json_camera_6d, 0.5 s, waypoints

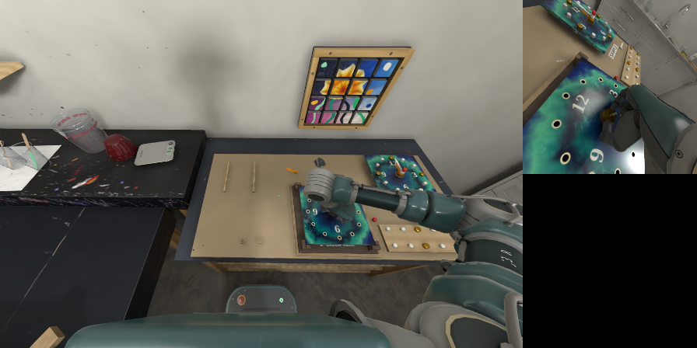R 256 139 620, 0 58 81, 100 8 -5, 11, tips 19 29 106, 18 64 108, 7 45 62, -10 43 56, -22 42 51. Base. Head 0 54. Camera 1440, 0 -59 -81
{"arm": {"position": [0.256, 0.139, 0.620], "rotation": [0.095, -0.811, 0.578, 0.995, 0.080, -0.052], "gripper": 0.011, "thumb": [0.019, 0.029, 0.106], "index": [0.018, 0.064, 0.108], "middle": [0.007, 0.045, 0.062], "ring": [-0.010, 0.043, 0.056], "little": [-0.022, 0.042, 0.051]}, "base": [0.000, 0.000, 0.000], "head": [0.002, 0.942]}

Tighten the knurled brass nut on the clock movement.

{"arm": {"position": [0.257, 0.139, 0.621], "rotation": [-0.262, -0.781, 0.567, 0.965, -0.209, 0.158], "gripper": 0.014, "thumb": [0.019, 0.026, 0.107], "index": [0.017, 0.065, 0.108], "middle": [0.007, 0.045, 0.062], "ring": [-0.010, 0.043, 0.056], "little": [-0.021, 0.041, 0.051]}, "base": [0.000, 0.000, 0.000], "head": [0.001, 0.941]}
